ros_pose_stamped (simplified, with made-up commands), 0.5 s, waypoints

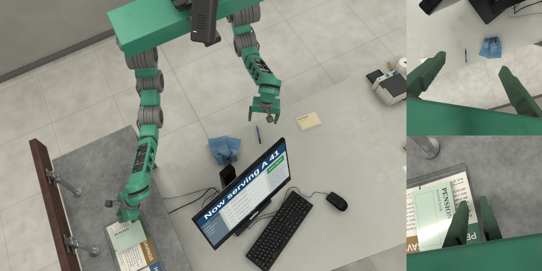R 504 -600 519, 0 -58 -81, -100 0 0, 22. L 366 141 519, 2 -9 -100, -54 -84 7, 104. Base. Camera 1012 -277 1963, -43 9 -90, 41 91 -11
right_pose: {position: {x: 0.5037, y: -0.5998, z: 0.5186}, orientation: {x: 0.673, y: -0.673, z: 0.217, w: 0.214}}
right_gripper: {position: 0.0223}
left_pose: {position: {x: 0.3660, y: 0.1407, z: 0.5192}, orientation: {x: 0.959, y: -0.278, z: 0.024, w: 0.042}}
left_gripper: {position: 0.1040}
base: {forward: 0.0000, left: 0.0000, turn_left: 0.000}

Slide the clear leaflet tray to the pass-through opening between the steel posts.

right_pose: {position: {x: 0.5038, y: -0.5999, z: 0.5102}, orientation: {x: 0.673, y: -0.673, z: 0.217, w: 0.214}}
right_gripper: {position: 0.0003}
left_pose: {position: {x: 0.3661, y: 0.1407, z: 0.5193}, orientation: {x: 0.959, y: -0.278, z: 0.024, w: 0.042}}
